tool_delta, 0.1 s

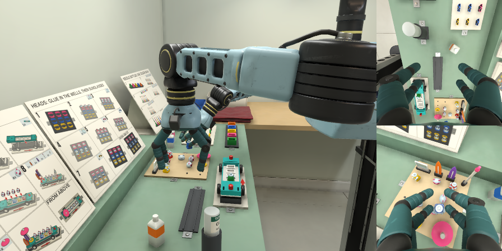R -12 354 1015, -63 76 -15, -24 -1 97, 18, tips 19 -18 131, 19 17 130, -19 19 131, -19 -20 131. L -16 249 566, 0 100 0, -99 0 14, 69, tips 19 43 131, 19 -43 131, -19 -43 131, -19 43 131. Base. Camera 450, 0 28 96, 100 1 0

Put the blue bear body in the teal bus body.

R489457489516500482499t500500500i500500500m500497499r500502499 L500500500500500500501i500500500m500500500r500500500 B500500500
